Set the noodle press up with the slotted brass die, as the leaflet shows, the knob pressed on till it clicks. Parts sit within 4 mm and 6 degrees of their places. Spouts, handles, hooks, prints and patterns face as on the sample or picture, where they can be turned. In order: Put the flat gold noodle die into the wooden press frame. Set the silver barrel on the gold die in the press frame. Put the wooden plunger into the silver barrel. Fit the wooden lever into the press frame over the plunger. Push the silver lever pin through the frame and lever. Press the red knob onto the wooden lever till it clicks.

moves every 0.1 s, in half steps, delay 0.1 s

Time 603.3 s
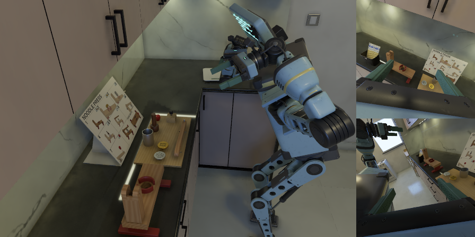C533 R561645580466527410409515538110e574696669 L531610479409538486485499599110e613629429

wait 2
L497502497504500499500
L492508491511498497500
L486512485516496495500
L479516481523496493500
L474524477530496493500
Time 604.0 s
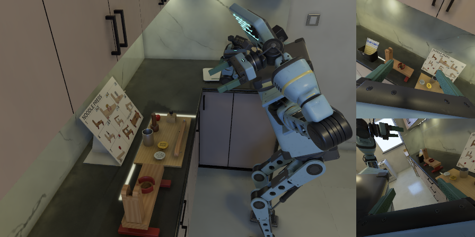C533 R561645581466527410409515538110e574696669 L528612476410543490483487598110e610632428

L468532475535494490500
L461536477540494486500
L454544481544494483500
L448554485545492479500e447542493
L444562492546492475500e438546497
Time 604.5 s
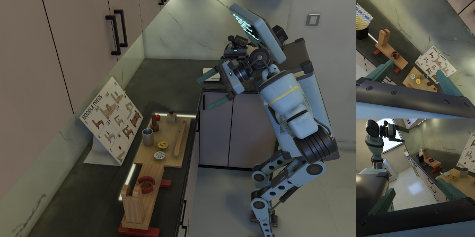C533 R561645581466527410409515538110e574696669 L517623471418557504473455585110e598644425

L439568501547492473500e432548501
L434574514545490471500e429546506
L434578529545490466500
L434582542540492462500e415542521
Re503500499 L436582555534492461500e410536530
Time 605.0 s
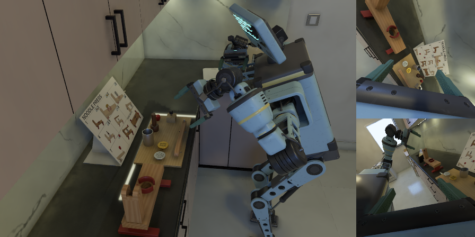C533 R561645580466527410409515538110e574696669 L499643476437573526450436558110e578656428

L437580570530490459500e413528535
L445574579524490459500e415518542
L451576587516492457500e414512550
L458570591509492459500e419506556
L465566594505490459500e421500563
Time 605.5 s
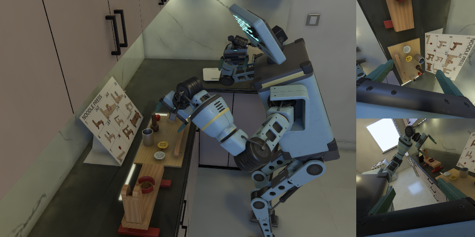C533 R561645580466527410409515538110e574696669 L486661496464585537425449542110e559661438

L474560593497488463500e428494565
L480554588492488468500e437488566
L485546579488486471500e445480564
L489540572485486474500e449478567
L492532565482486479500e458474564
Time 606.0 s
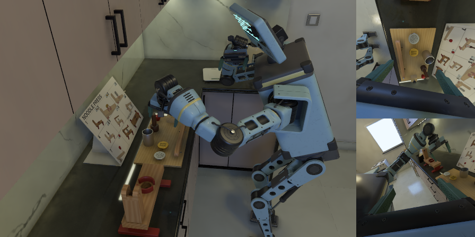C533 R561645580467527410409515538110e574696669 L480677521491596527407482533110e537657460

L493528554480486485500e466472558
L495522547480486489500e471470556
L496518537482488490500e478480549
L496508530483488494500e484478543
L497512522485488495500e485482539
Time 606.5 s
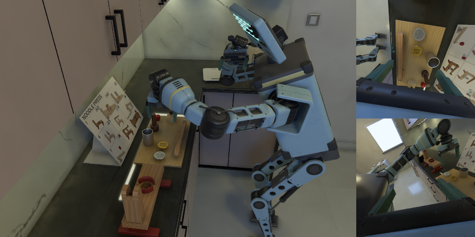C533 R561645581466527410409515538110e574696669 L478682533499599511403497524110e530651472

L496504518488490498500e489480532
L498504512490494499500e491486527
L498500508492496499500e497492516
L499502504e497498510
Le499496504
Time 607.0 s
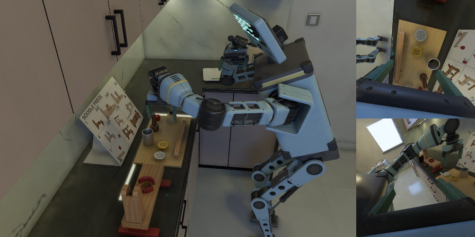C533 R561645581467527410409515538110e574696669 L478684536500600500401500517110e528647481

hold
L500500500
hold
L500506500499500502460
L500524500
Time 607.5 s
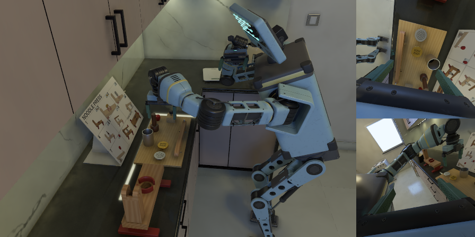C533 R561645580467527410409515538110e574696669 L478684537500600500401500517103e528646481

L500548500
L500574500
L500584500
L502572501
L500548500
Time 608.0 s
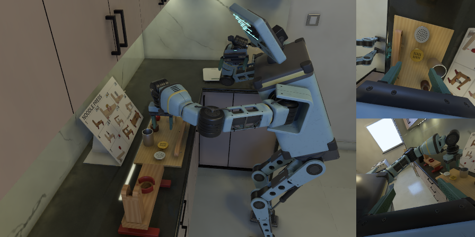C533 R561645580467527410409515538110e574696669 L478702537500600500401500517070e527655479

L501524498
hold
L500500500
hold
L497504501500498500500
L492522498500496500500
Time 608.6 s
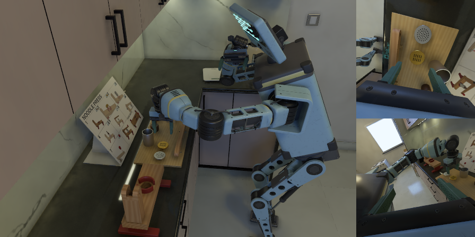C533 R561645580467527410409515538110e574696669 L477705537500600500401500516070e528657478

L489540494500496500500
L493548496e500514500
L498548499
L500550500
L500554500
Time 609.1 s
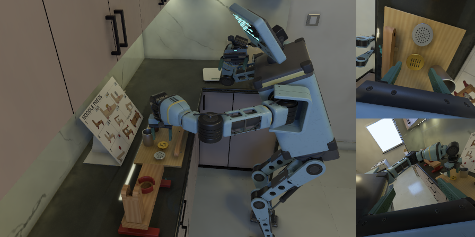C533 R561645580467527410409515538110e574696669 L476718536500600500401500514070e527662479

L500544500
L500530500
L500514500
hold
hold
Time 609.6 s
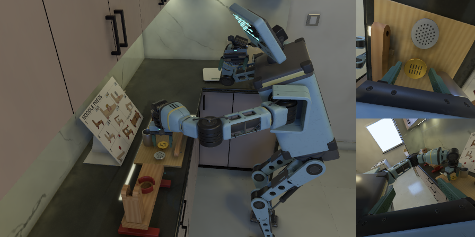C533 R561645580467527410409515538110e574696669 L476725536500600500401500514070e527665479

L500500500500500500460
L500500500500500500460
L500500500500500500460
L500500500500500500460
L500500500500500500490
L500500500500500500490
L500500500500500500490
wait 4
L501482498
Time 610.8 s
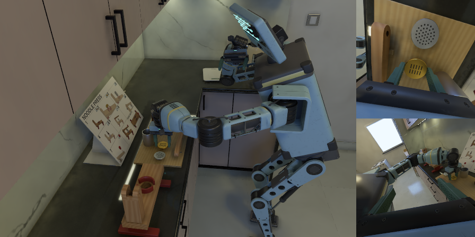C533 R561645580467527410409515538110e574696669 L476725536500600500401500514055e527665479

L499460496
L497436478
L493424456e512462470
L490426434e517462461
L487436416e521472456
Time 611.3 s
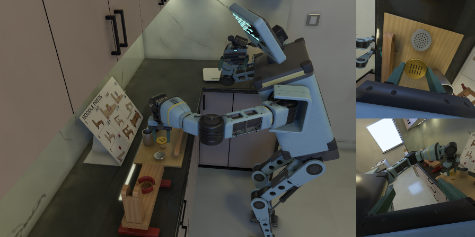C533 R561645581467527410409515538110e574696669 L475711529499600500401499514055e530658473

L485448405e523480455
L486456401e525486456
L485462398e526488458
L485468396e524488464
L484472394498502499500e523490469
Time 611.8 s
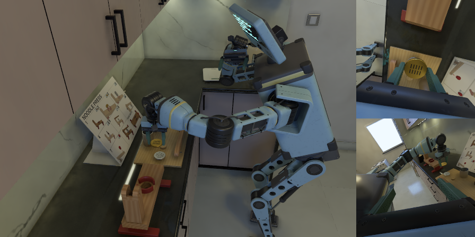C533 R561645580467527410409515538110e574696669 L471698503500600501401500514055e536654461

L484478394e521494473
L484486394e518496478
L484486394e516494484
L485492392
L485500392
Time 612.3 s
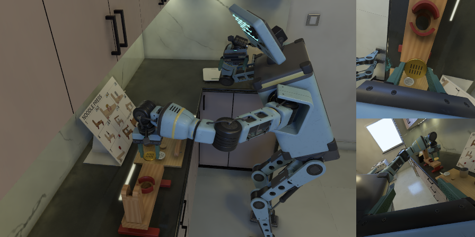C533 R561645580467527410409515538110e574696669 L466693477500600500401500515055e540652457

L487516397
L487520412497502501500
L491524438
L494524467
L498514487
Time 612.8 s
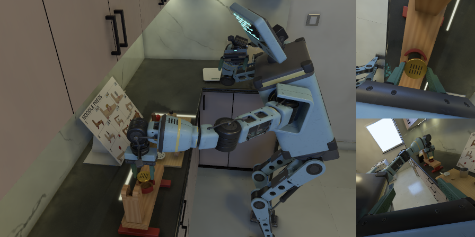C533 R561645580467527410409515538110e575696669 L463697451500600500401500516055e539654458

L499506496
hold
hold
L504502506500498500500
L510506509502496501500
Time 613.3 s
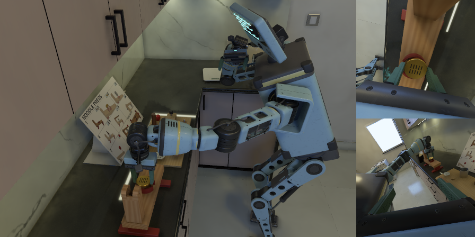C533 R561645580467527410409515538110e575696669 L462699450500600500401500516055e539654457

L506510506
L503516503
L500524500
L500528500
L500524500
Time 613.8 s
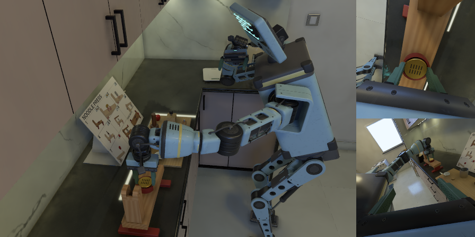C533 R561645580467527410409515538110e575696669 L464703451499600501401499514055e540656455

L500520500
L500510500
hold
hold
L500504500500500500515
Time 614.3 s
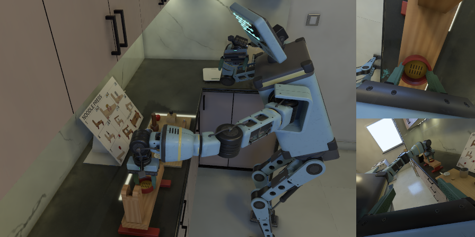C533 R561645580467527410409515538110e575696669 L464707451499600501401499514055e541658455

hold
hold
hold
hold
hold
L503480499500500500509
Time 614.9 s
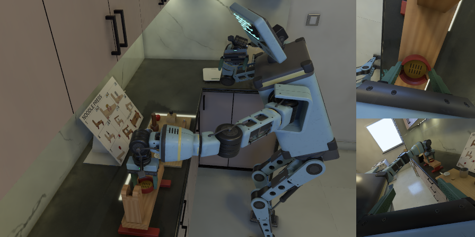C533 R561645581467527410409515538110e575696669 L463707451499600501401499514069e540658455

L502456501e500476500
L499436516499510502500e499468502
L498432533497522503500e501472503
L497444549494530506500e508478496
L495462559494534506500
